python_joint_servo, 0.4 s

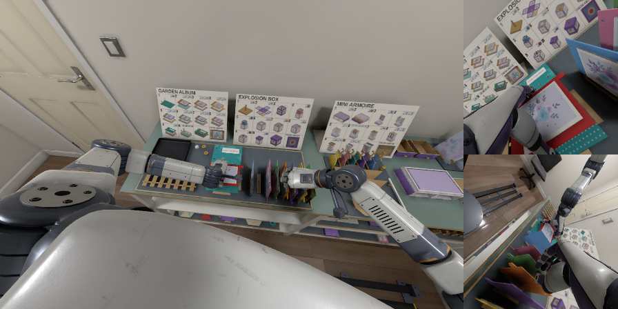R joints 33 46 -55 109 74 -56 -67, 457 -111 174, 35 6 -93, -25 97 -3, 5, tips 16 40 122, 21 58 124, 4 62 125, -12 62 122, -28 64 109. L joints 41 47 -91 108 2 -68 101, 450 198 58, 3 -1 -100, -98 -22 -3, 96, tips 16 20 119, 21 -114 119, 4 -112 121, -12 -111 119, -28 -107 100. Torso joints 822. Base. Head 21 55. Camera 118 26 772, 54 20 -82, 36 -93 0
right.servo_j([0.575, 0.806, -0.961, 1.908, 1.287, -0.977, -1.177])
right.gripper.move(0.005)
right.move_thumb(0.016, 0.040, 0.122)
right.move_index(0.021, 0.058, 0.124)
right.move_middle(0.004, 0.062, 0.125)
right.move_ring(-0.012, 0.062, 0.122)
right.move_little(-0.028, 0.064, 0.109)
left.servo_j([0.715, 0.825, -1.597, 1.883, 0.034, -1.180, 1.754])
left.gripper.move(0.096)
left.move_thumb(0.016, 0.020, 0.119)
left.move_index(0.021, -0.114, 0.119)
left.move_middle(0.004, -0.112, 0.121)
left.move_ring(-0.012, -0.111, 0.119)
left.move_little(-0.028, -0.107, 0.100)
torso.move(0.822)
base.move(0.000, 0.000, 0.000)
head.move(0.364, 0.958)

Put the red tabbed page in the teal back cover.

right.servo_j([0.549, 0.791, -0.975, 1.866, 1.276, -0.943, -1.215])
right.gripper.move(0.012)
right.move_thumb(0.015, 0.032, 0.125)
right.move_index(0.021, 0.061, 0.126)
left.servo_j([0.694, 0.816, -1.602, 1.877, 0.012, -1.190, 1.762])
left.move_thumb(0.016, 0.016, 0.119)
left.move_index(0.021, -0.108, 0.121)
left.move_ring(-0.012, -0.109, 0.120)
head.move(0.363, 0.958)
